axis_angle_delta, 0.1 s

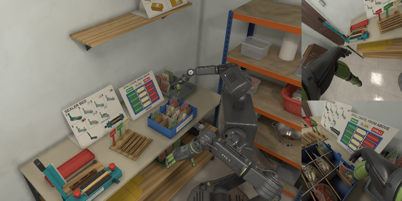R 412 -472 147, 12 47 -87, 99 -14 6, 35, tips 15 22 124, 24 72 125, 6 72 125, -10 40 66, -21 39 59. L 307 358 345, 0 0 -100, -100 0 0, 96, tips 15 12 123, 21 -106 124, 4 -106 125, -13 -107 122, -28 -104 102. Base. Camera 289 1212 1361, 14 -79 -60, -99 -15 -4

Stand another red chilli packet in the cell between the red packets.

right position: 0.4 -1.1 2.5; rotation: -0.07 0.18 -0.98 5.6; gripper: 3.4; thumb: 0.0 0.1 0.0; index: 0.0 0.0 0.0; middle: 0.0 0.0 0.0; ring: 0.0 0.0 -0.1; little: 0.0 0.0 0.0
left position: 0.0 0.0 0.0
base: 0.0 0.0 0.0
